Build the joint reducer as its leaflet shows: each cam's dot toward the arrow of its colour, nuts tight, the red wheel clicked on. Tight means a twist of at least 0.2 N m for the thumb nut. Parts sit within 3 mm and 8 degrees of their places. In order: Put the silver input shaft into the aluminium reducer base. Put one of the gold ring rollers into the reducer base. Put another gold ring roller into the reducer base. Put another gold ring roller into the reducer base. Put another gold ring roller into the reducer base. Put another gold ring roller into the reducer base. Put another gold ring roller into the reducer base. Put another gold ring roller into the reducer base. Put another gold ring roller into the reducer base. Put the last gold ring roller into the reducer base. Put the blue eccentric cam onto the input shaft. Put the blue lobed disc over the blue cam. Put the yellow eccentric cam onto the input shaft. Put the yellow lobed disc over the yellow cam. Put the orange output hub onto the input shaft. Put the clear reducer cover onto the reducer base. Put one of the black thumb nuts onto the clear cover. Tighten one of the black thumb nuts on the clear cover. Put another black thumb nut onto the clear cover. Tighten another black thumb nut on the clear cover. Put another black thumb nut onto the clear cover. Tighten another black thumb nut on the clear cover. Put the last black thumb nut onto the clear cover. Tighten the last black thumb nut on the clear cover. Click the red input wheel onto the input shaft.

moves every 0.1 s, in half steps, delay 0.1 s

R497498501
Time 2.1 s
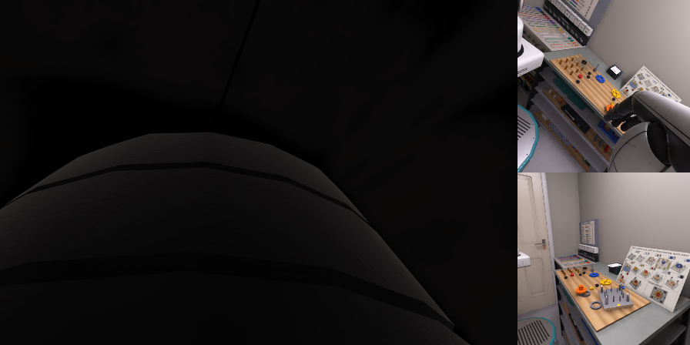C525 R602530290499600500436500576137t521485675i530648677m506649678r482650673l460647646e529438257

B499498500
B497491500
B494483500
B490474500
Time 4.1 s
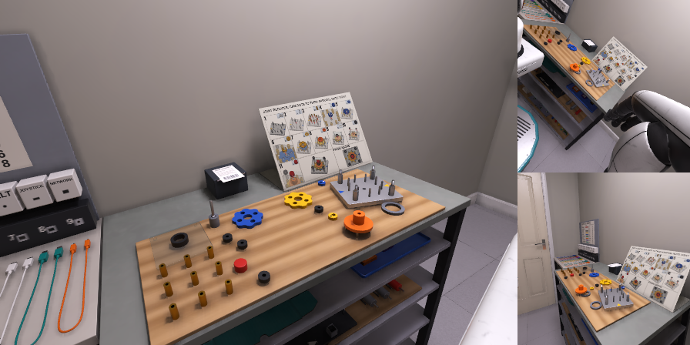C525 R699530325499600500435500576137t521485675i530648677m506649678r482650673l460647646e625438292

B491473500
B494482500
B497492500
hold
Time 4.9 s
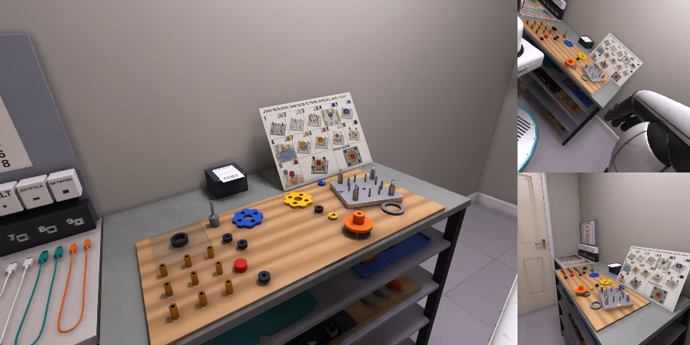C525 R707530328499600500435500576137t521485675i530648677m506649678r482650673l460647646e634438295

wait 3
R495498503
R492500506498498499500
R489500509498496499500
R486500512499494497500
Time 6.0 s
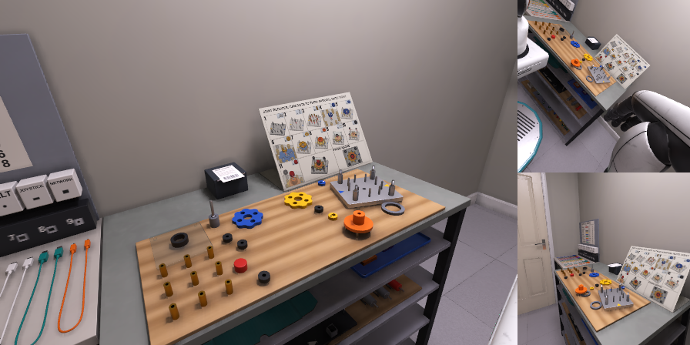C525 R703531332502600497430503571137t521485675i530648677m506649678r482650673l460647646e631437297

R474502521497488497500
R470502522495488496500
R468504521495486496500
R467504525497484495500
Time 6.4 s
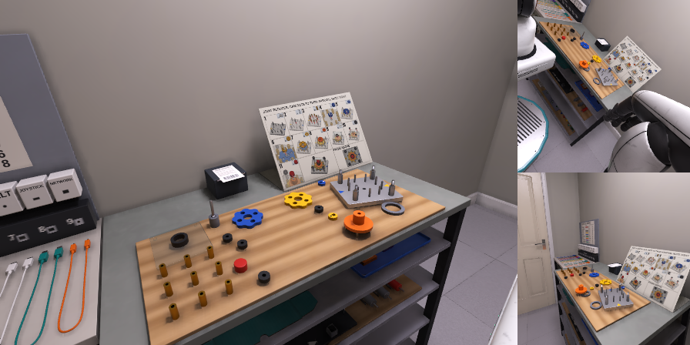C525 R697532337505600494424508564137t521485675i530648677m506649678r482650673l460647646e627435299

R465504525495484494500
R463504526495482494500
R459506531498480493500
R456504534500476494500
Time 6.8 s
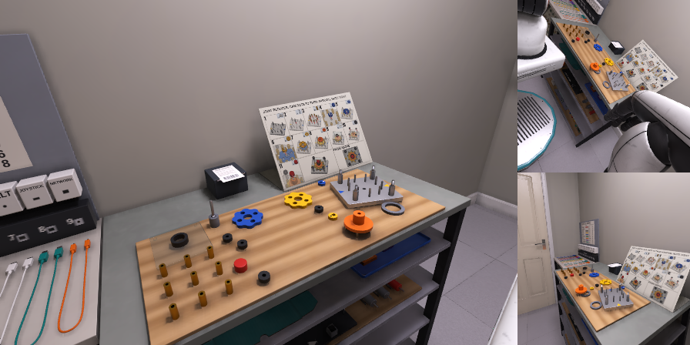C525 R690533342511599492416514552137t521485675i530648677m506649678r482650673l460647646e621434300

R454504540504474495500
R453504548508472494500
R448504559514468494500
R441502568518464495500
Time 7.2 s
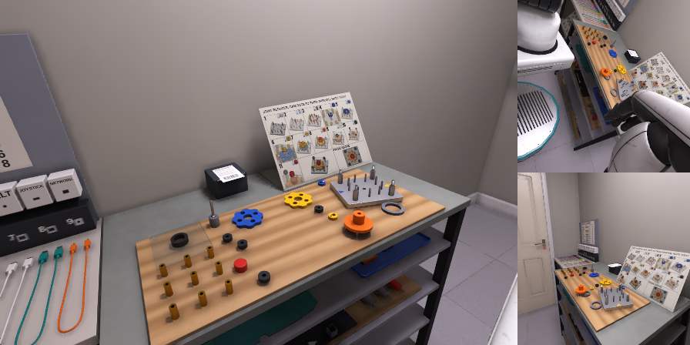C525 R681534353517598500407516534137t521485675i530648677m506649678r482650673l460647646e616432301

R436500576524460497500
R433498582528458498500
R426496584530456499500
R419494586532454498500
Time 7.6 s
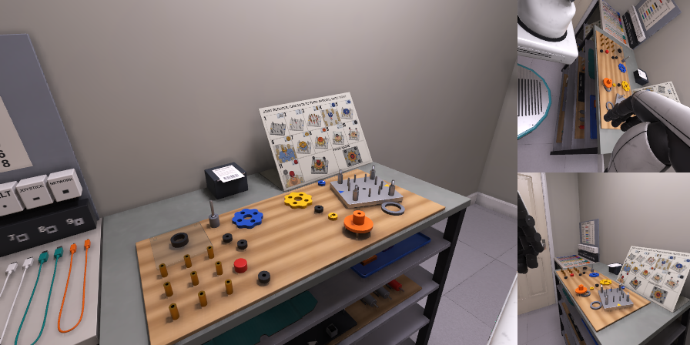C525 R666534372517596523401516506137t521485675i530648677m506649678r482650673l460647646e611431302

R413492584534454498500
R406490580534454500500
R401488574535454501500
R392486571538454499500
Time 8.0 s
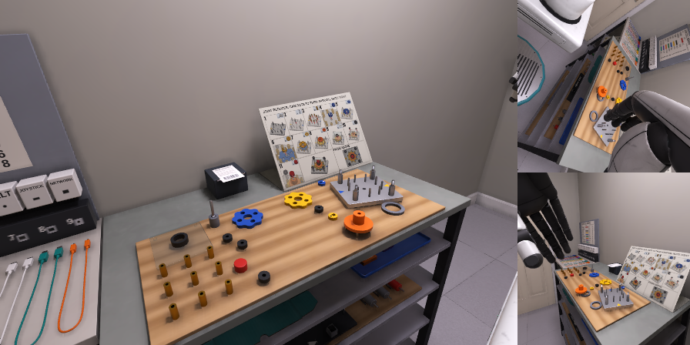C525 R646532391506587550405521476137t521485675i530648677m506649678r482650673l460647646e606431301

R387484565538454499500
R383482560538452499500
R376480554540452500500
R377478545539454502500
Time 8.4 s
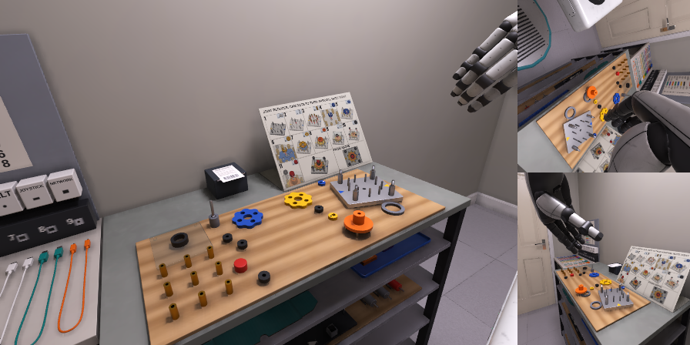C525 R619528406487570570419533452137t521485675i530648677m506649678r482650673l460647646e601430298

R371476537541452502500
R370474528541452502500
R366472519542454500500
R365472510543456503500
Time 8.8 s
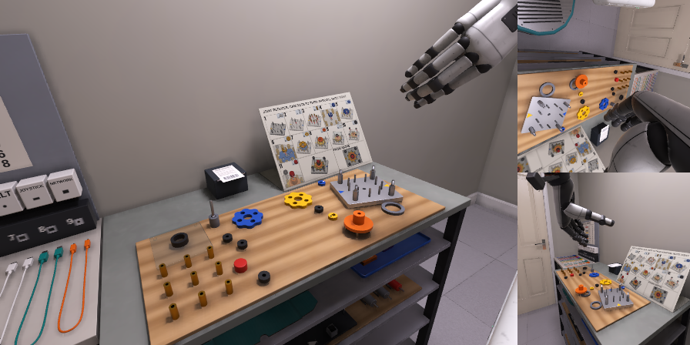C525 R589522413461547579438550440137t521485675i530648677m506649678r482650673l460647646e598430294

R365468504542456505500
R367466502539462508500
R369460509533474515500
R371454523526486523500
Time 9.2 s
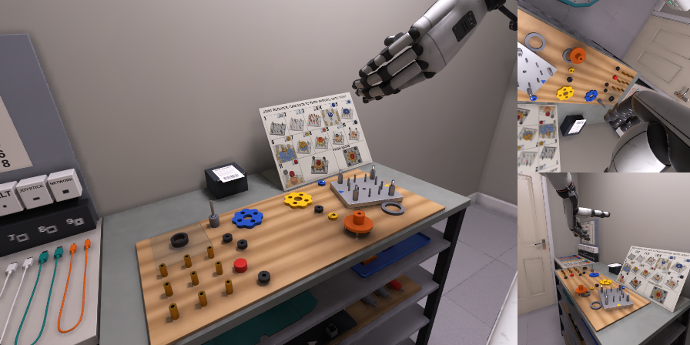C525 R559513415439522576451565442137t521485675i530649677m506649678r482650673l460647646e596430291

R377450537515498532500
R384448548505508539500
R398450550498514539500
R406458546492516539500
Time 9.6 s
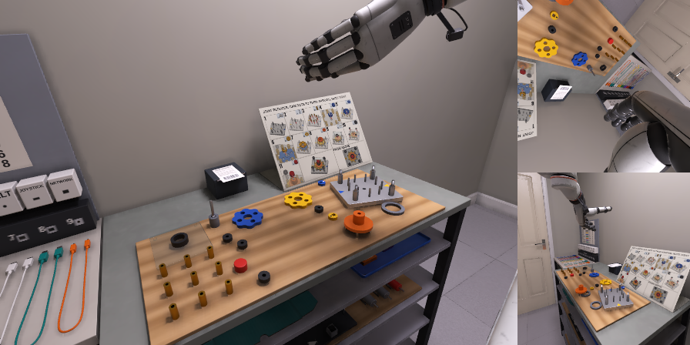C525 R533501425441503581433554450137t521485675i530649677m506649678r482650673l460647646e596430296

R410464541488516538500
R413472536486518538500
R416478534482520536500
R420482534477520535500
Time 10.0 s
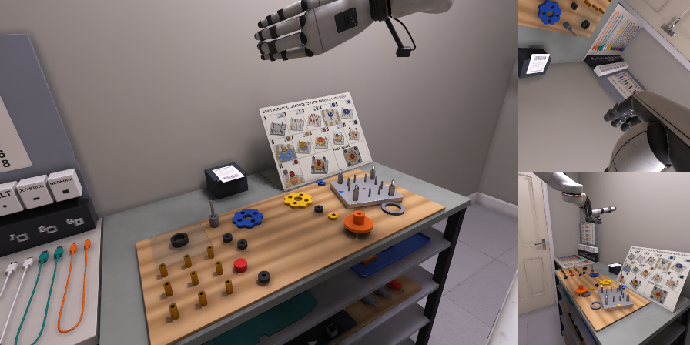C525 R514495434455498589414528457137t521485675i530649677m506649678r482650673l460647646e593431303

R420484536469522532500
R425486537463524530500
R433486534460524527500
R444486526461522523500
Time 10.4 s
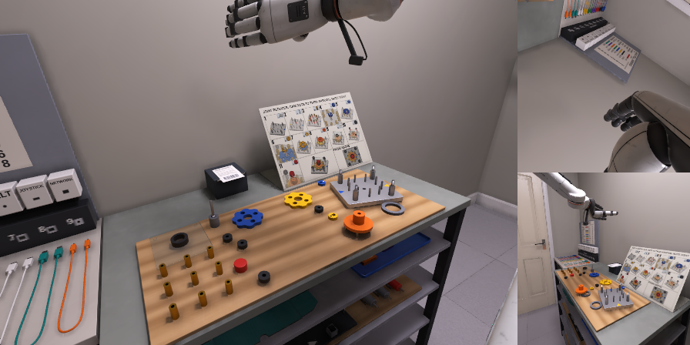C525 R498493442471515595404498471137t521485675i530649677m506649678r482650673l460647646e588432309

R450486518464522522500
R454486513464522522500
R460492508464520520500
R467498506465520518500
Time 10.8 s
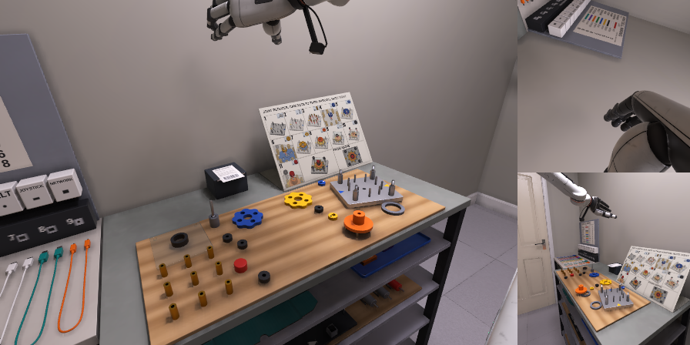C525 R488493445484538591403479491137t521485675i530649677m506649678r482650673l460647646e584433311

R472504504466522516500
R475506499466522515500
R478510495467520513500
R480510492469518513500
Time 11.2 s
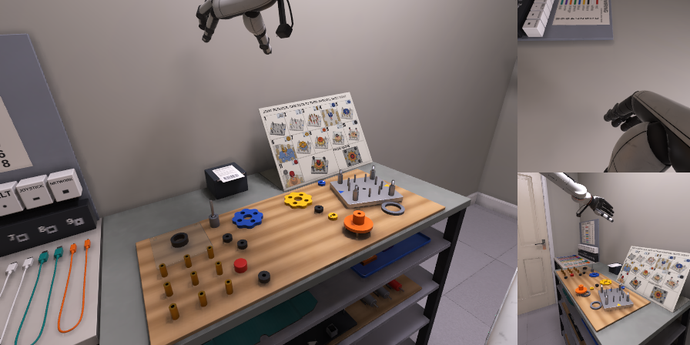C525 R482496445493559580406470514137t521485675i530649677m506649678r482650673l460647646e580434313

R479514487469518511500
R480512483470516509500
R480510477472516510500
R477512472472514510500
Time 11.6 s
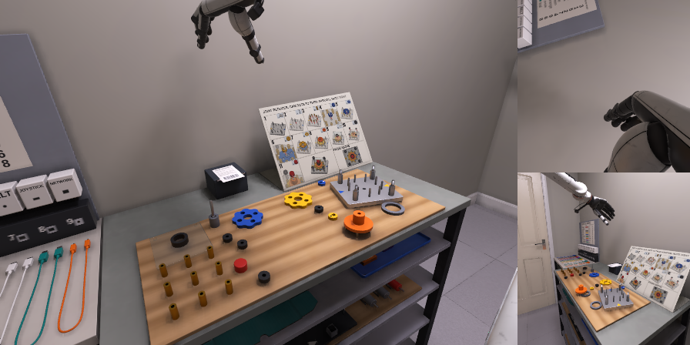C525 R477501441498576565411469534137t521485675i530649677m506649678r482650673l460647646e576435315

R476512469472514508500
R475510467472514508500
R475510465474512509500
R478508464475510507500
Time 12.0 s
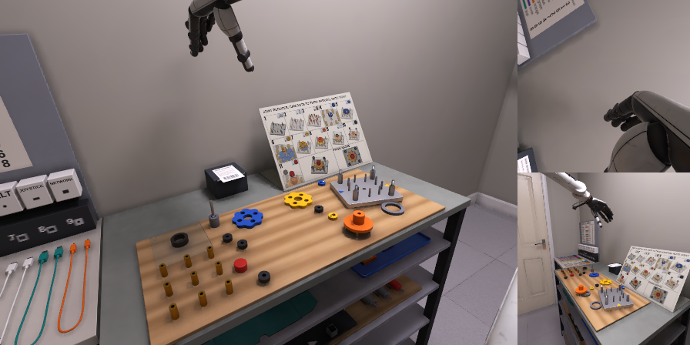C525 R472504433499588547418473550137t521485675i530649677m506649678r482650673l460647646e573437316

R478506462475510507500
R477506461475508505500
R480506464478508504500
R480504464480508504500
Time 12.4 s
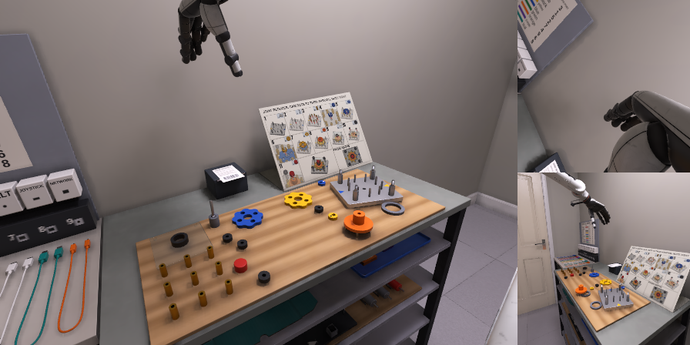C525 R466506424499595531422480560137t521485675i530649677m506649678r482650673l460647646e570438317

R482502463482506505500
R484502466482506505500
R485502468482506503500
R486500471485504502500
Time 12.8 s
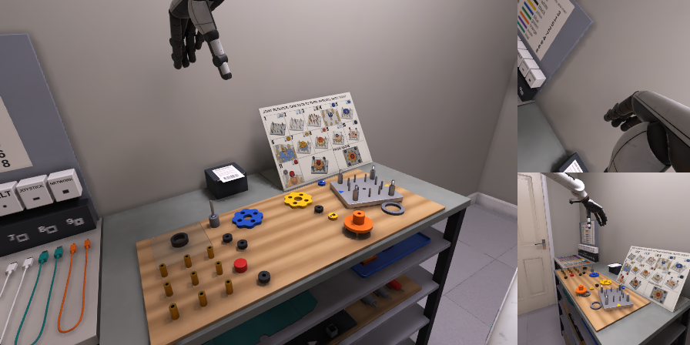C525 R462508416497598517426486566137t521485675i530649677m506649678r482650673l460647646e568439317

R490498472487504502500
R491498474487504502500
R492498479489502503500
R493500483491502501500
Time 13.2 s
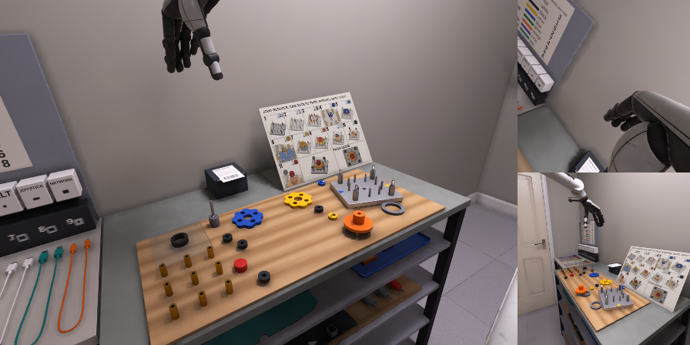C525 R459508410496600508428492569137t521485675i530649677m506649678r482650673l460647646e567439317

R496498486494502500500
R497496489496502501500
R500498492
hold
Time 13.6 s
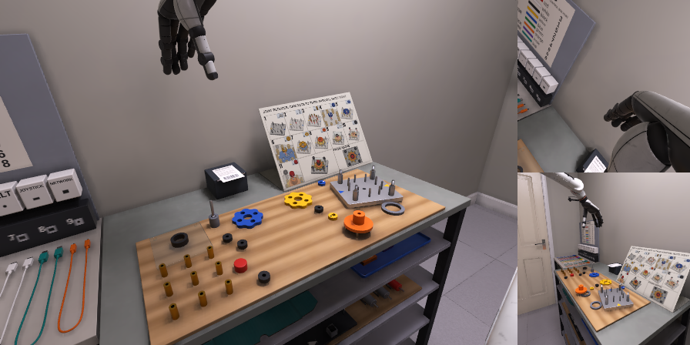C525 R458508407496600505429494570137t521485675i530649677m506649678r482650673l460647646e566439317

R503498499
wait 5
R504496499
hold
hold
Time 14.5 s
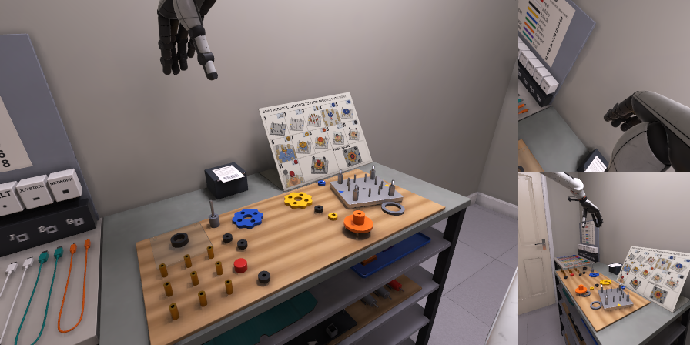C525 R458508407496600505429494570137t521485675i530649677m506649678r482650673l460647646e566439317

hold
R504500499
R504506499e500508500
R503514499e499520502
R503524499e499528502
R503532499e499536502
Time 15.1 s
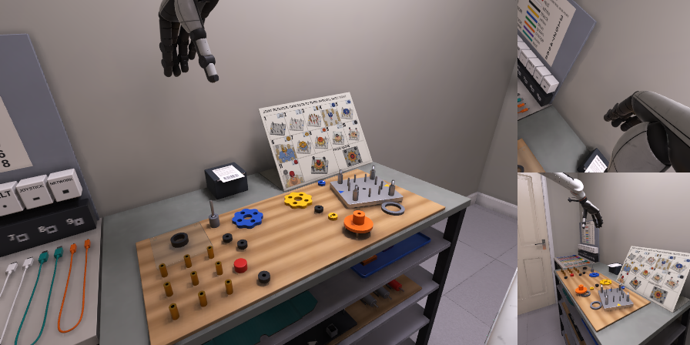C525 R458510407496600505429494570137t521485675i530649677m506649678r482650673l460647646e566443317

R503540499e499540502
R503548499e499542502
R503550499e499542502
R503542499e499542502
